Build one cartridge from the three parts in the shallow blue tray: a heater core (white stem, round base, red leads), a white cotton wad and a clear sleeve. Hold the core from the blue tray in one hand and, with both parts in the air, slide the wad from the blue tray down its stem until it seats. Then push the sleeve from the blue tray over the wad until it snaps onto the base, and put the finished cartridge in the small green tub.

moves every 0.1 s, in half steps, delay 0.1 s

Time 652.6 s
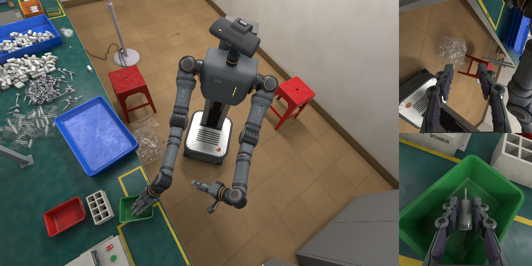C563 R443748273442567453427484567033e489711381 L516733300430563534444422529042e581707358

R502494504
R504484503
R505472502
R504448500
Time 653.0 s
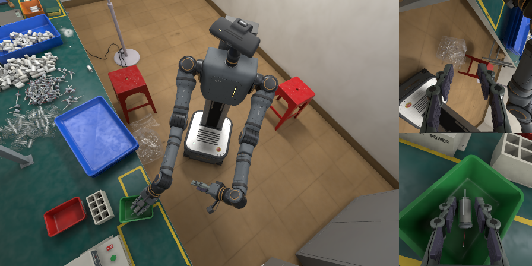C563 R443747273442567453427484567033e489711381 L516733300430563534444422529042e581707358

R504426503
R508406507
R513396514
R524390522
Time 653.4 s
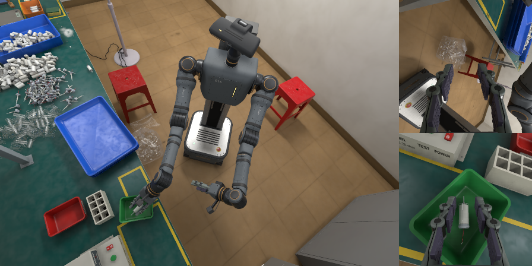C563 R444734274442567453427484567033e490710380 L516733300430563534444422529042e581707358

R535390532
R541398536
R541412536
R530438526
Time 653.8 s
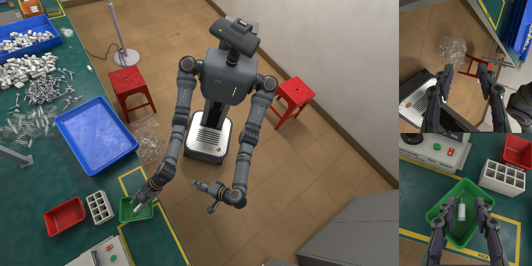C563 R449719278442566452427485567033e493711380 L516733300430563534444422529042e581707358

R517464516
hold
hold
hold
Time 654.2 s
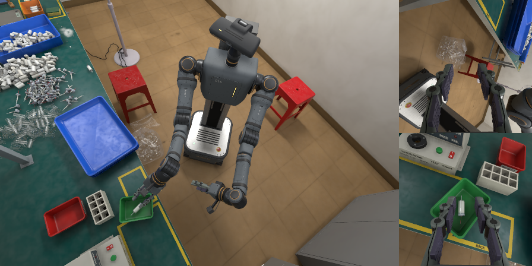C563 R451715280442567453427484567033e494711380 L516733300430563534444422529042e581707358

hold
hold
hold
R501500502
